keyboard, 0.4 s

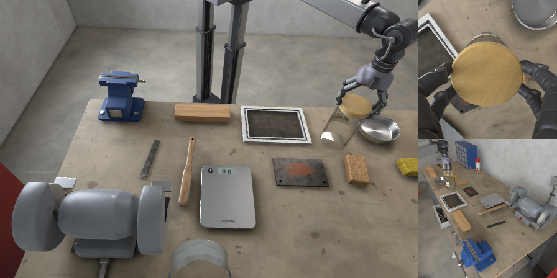R 512 598 632, 0 100 0, 88 0 -48, 86, tips 18 -52 147, 18 50 147, -18 50 146, -18 -52 147. Camera 796, 3 78 62, 100 -4 0

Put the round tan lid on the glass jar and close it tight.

> f23 w1 x15
